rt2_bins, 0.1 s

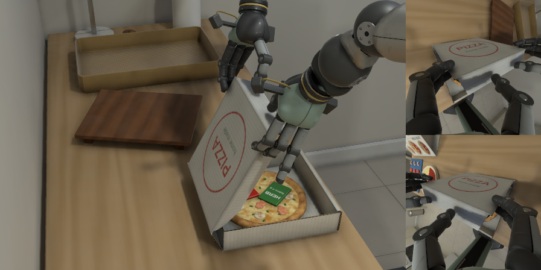R 540 -81 260, 24 55 -80, 34 -82 -46, 76, tips 0 -45 145, 23 43 147, 0 49 146, -23 102 129. L 541 84 261, 24 -55 -80, -35 -82 46, 75, tips 0 44 145, 23 -43 147, 0 -48 146, -23 -101 131. Base. Camera 840 849 791, -18 -81 -56, -97 22 -1

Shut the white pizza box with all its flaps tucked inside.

0 128 128 128 128 128 128 157 128 128 128 128 128 128 128 127 128 128 128 128 127 128 128 128 128 128 156 128 128 128 128 128 128 128 130 128 128 128 128 128 128 128
